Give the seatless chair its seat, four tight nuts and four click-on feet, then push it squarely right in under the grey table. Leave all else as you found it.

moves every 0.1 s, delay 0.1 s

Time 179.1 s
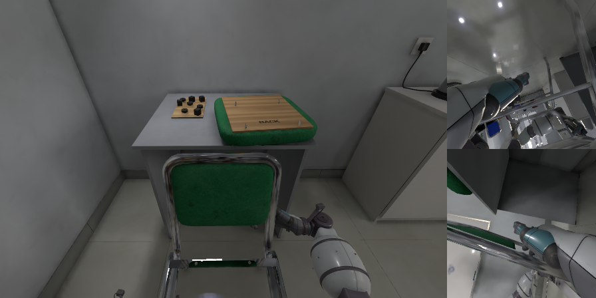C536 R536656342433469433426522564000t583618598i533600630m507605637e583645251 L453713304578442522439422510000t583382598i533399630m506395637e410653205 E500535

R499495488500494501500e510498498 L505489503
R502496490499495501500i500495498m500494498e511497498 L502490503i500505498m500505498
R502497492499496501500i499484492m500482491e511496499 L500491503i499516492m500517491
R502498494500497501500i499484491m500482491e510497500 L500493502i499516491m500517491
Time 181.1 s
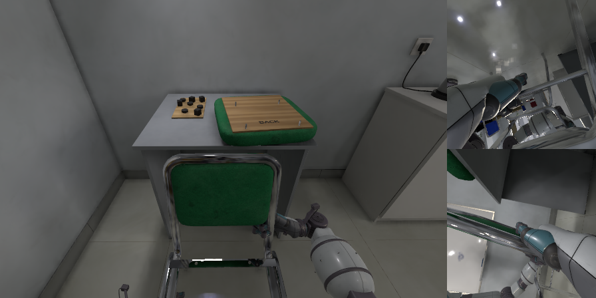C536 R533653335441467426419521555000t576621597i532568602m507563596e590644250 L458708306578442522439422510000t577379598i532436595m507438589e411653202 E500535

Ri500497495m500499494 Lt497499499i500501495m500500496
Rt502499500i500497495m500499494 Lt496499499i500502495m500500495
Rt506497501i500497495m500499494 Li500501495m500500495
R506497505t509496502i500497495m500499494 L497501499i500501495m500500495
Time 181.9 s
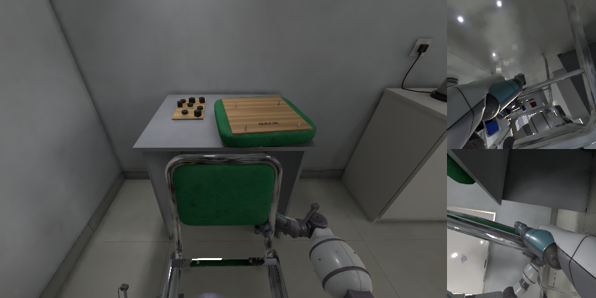C536 R534654336442463428419522554000t581619598i532565598m507561590e589645250 L458709307578441522438422510000t571377596i532440586m507438580e411654202 E500535

R501463501506500498500t502499501m500499494e499472502 L498471500500500501500i501500495m500499495e500476498
R501460500i500498495m500500494e500474500 L498469500i500500495m500499495e499476494
R501465501i500498494m500500494e500474501 L499472500i500500496m500499495e499477495
R502470501m500500494e500474502 L498476499i500499496m500499495e499477497
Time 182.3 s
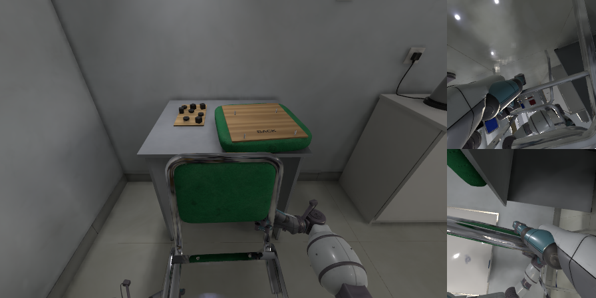C536 R534652339442463428419522554000t585617598i532564597m507559587e586646254 L458708311577440522437422509000t571377596i533440579m507439578e413656206 E500535

R502472502506501498500e500474502 L498478499i500499496m500499495e498477498
R502471502m500500494e500475502 L498477499i500499496m500499495e498477497
R502470502e501475502 L498476499i500499496m500499495e498478496
R502471501e501476502 L498477498i501499496m500499495e498479496
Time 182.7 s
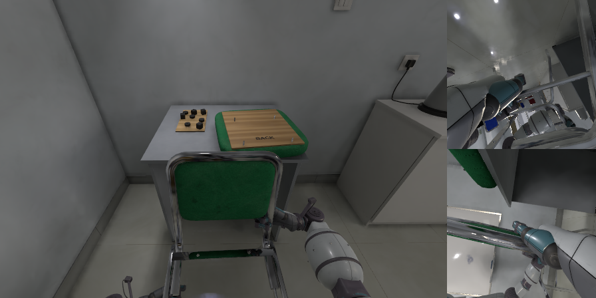C536 R534653342442463428419522554000t586617598i532564597m507558585e585645257 L458709314577440522437423509000t571377596i532440576m507441576e413656209 E500535

R502471501m501500494e501476502 L497477499i501499496m500499495e498479496
R503472501e501476502 L497478499i500499496m500499495e498479496
R503470501m500500494e501476501 L497477499i500499496m500498495e497479496
R503471501m500500494e501476502 L497477499i500499496m500498495e497479496
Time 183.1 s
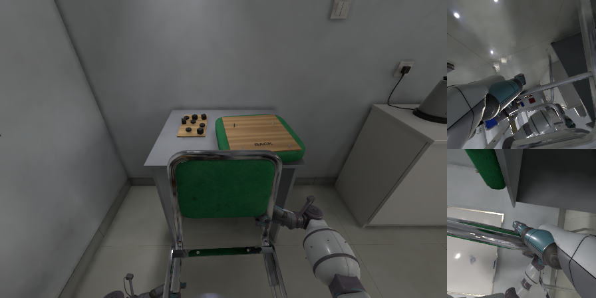C536 R534654345442463428419522554000t585618598i532564597m507556583e583645259 L458709316577440522437423509000t571377596i533441573m507442573e414657212 E500535

R502470502e502476502 L497477499i500499496m500498495e497479495
R503471502i500498494m500501494e502477502 L497478498m500498495e497479495
R503471502e501477502 L497478498m500498495e497479495
R503469502m500501495e501477501 L497476499m500498495e497479495
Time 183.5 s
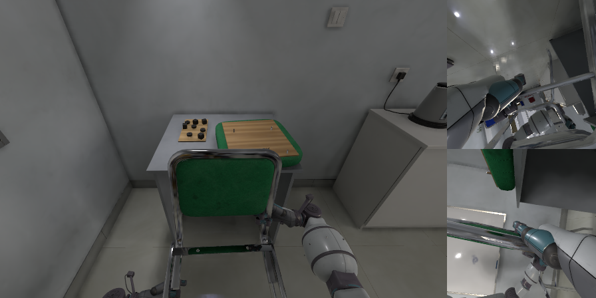C536 R534654347442463427419523553000t584618598i532564597m507554578e582645262 L458709318577440522437423509000t571377596i533442571m507443571e415658213 E500535

R503469502m500501495e501477501 L497476499m500498495e497479495
R503469501m500501495e501477501 L496476498e497479495
R503470501m500501495e501477501 L496478498e497478495
R502470501m501501495e501476501 L496478498e497479496
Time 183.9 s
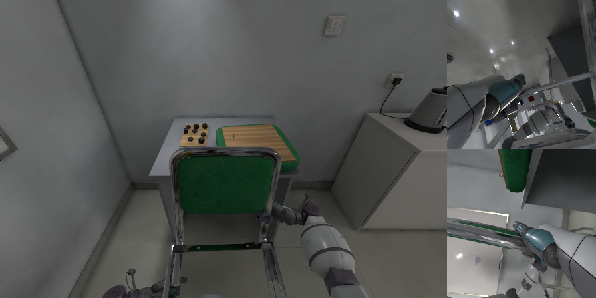C536 R533654349442463428419523553000t584618598i532564597m507553576e581646264 L458709321577440522437423509000t571377596i532442571m507444569e415658215 E500535

R503470501m501501495e501476502 L497478497e498478496
R503472501m500502495e501475502 L497479497e498478496
R504475501m500502495e500474503 L497482497e498478499
R503481501e500477503 L496487496e498480500
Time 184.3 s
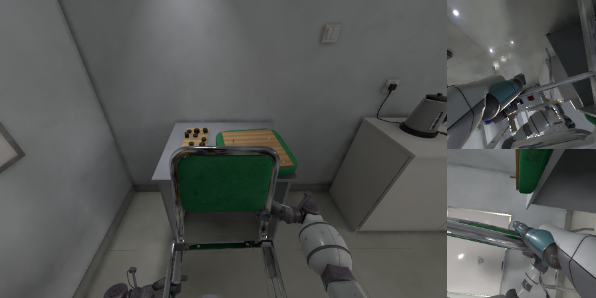C536 R533655352442463428419522554000t585618598i532564597m507553574e580646266 L458710323577440522437423509000t571377596i532442571m507444568e416659218 E500535

R503486501506501498500m500502495e500484504 L496493496e498488498
R503491500e502494503 L496498496e498496495
Re503500502
Rm500502495 L496498498
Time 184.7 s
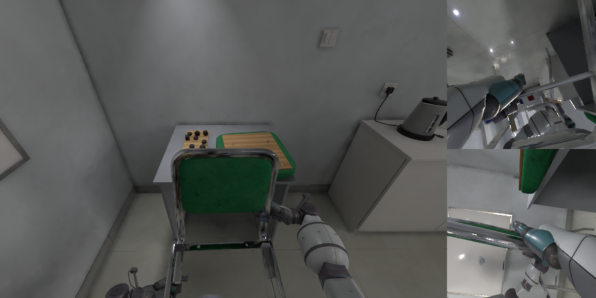C536 R533658352442462428419522553000t585618598i532564597m507553573e578645268 L458713323577440522437423509000t571377596i532442571m507444568e417659220 E500535

hold
hold
R503483501e512498500 L496491498
R503474501e521497495 L496482498498501503500
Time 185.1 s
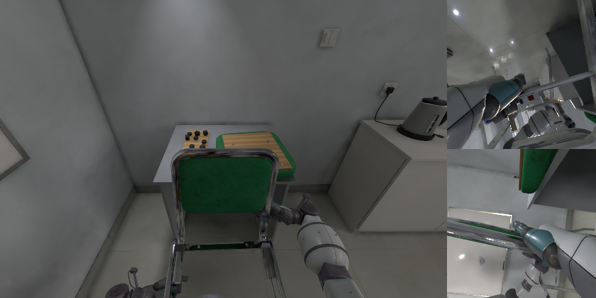C536 R533658352442462428419522554000t585618598i532564597m507553572e578645268 L458712323577440522437423509000t571377596i532442571m507444568e418659220 E500535

R503459499e530497491 L496468497
R503449497e529498487 L495457496
R503440495506502497500 L495449496499501502500
R503436495 L495446496
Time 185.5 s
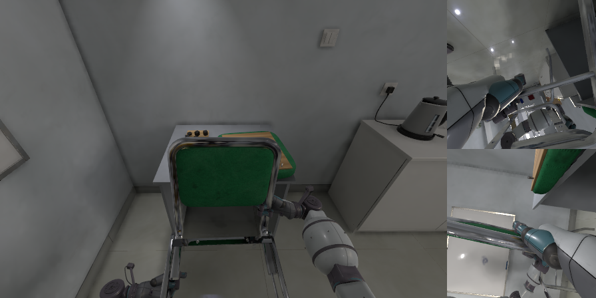C536 R533644351442462428418522554000t585618598i532564597m507552572e585645264 L458699323577440522437423510000t571377596i532443571m507444568e416659212 E500535

R503435496507502497500 L495445496499501502500
R503435496507502497500 L495444496499501502500
R503435495 L495444496500502501500
R503436495506502497500 L494444495
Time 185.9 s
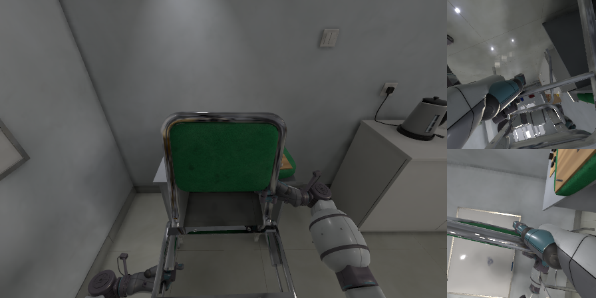C536 R533622349441464428419522555000t585618598i532564597m507552572e590646260 L458677322577440521437423510000t571377596i532443571m507444568e412658203 E500535

R503436495506502497500 L494445495
R503435495 L495444496499501502500e486494490
R503435494506502497500 L495445495e487495493
R504435494507502497500 L495444495499501502500
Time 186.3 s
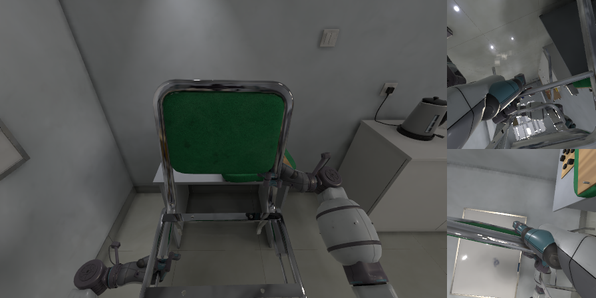C536 R532599347440464429420523555000t585618598i532564597m507552572e593645260 L457655321577439519437423510000t571377596i532442571m507444568e408656198 E500535

R504435494507503497500 L495444495499502501500
R503434494 L495444496
R503435494 L495445495500501502500e483493503
R503435494i500498494 L495444495500501502500e484493505
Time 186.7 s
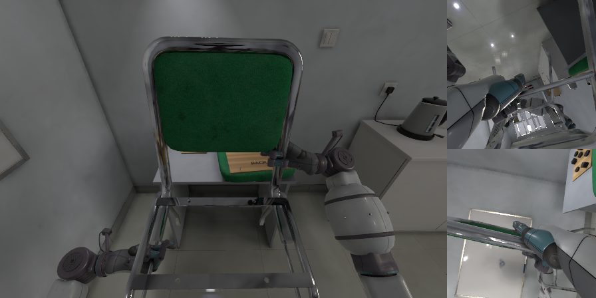C536 R532579345439465429421523557000t585618598i532564597m507552572e596641263 L457636320577438518436424511000t571377596i532442571m507444568e404654197 E500535

R504435494506502497500 L495444495e482493508
R504435494507503497500 L495445495499502502500e480493511
R504436493 L495445495e480492513
R504435493 L495445495e479491515
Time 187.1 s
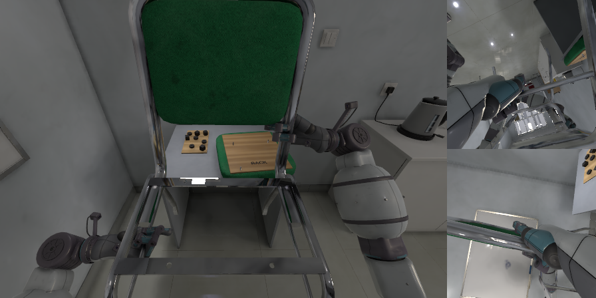C536 R531554343438465430422523558000t585618598i532564597m507552572e599635271 L457611319577438517436424511000t571377596i532442571m507444568e399653200 E500535

R503435493506502496500 L495444495500501502500e479490517
R503436493507502496500 L495445495e478490520
R504435493509502497500 L495447500502501502500e480490527
R505436494512502497500 L496449506505501502500e482490535
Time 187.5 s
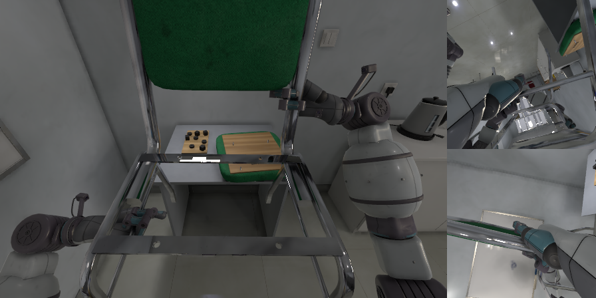C536 R531531341437466430422523558000t585618598i532564597m507552572e601627280 L456589318576437515436424510000t571377596i532442571m507444568e394650207 E500535

R505435494516503497500 L496451516509501502500e486490546
R506436495520503497500 L497453523512501502500e490489553
R506438495523502497500 L497454529515500502500e494487559
R506438494524502497500m501502495 L498454531516500503500e496484561
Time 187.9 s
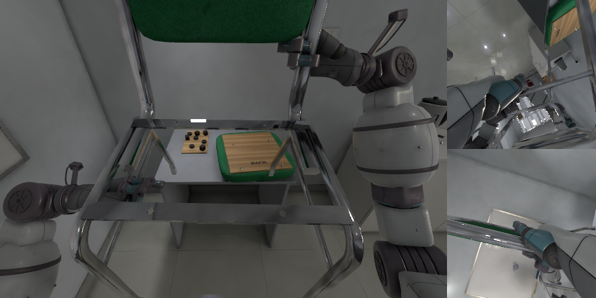C536 R531509339437477426423514562000t585618598i532564597m507552572e602614293 L456570326576435505435424499000t571377596i532442571m507444568e391648224 E500535

R506442494524502497500 L497455533516499503500e497481561
R507445494524503498500 L498457533516499503500e499478559
R508456495524503498500i500498494m500502495 L498464535517499503500e503478555
R509466495524503498500 L499472538517499503500
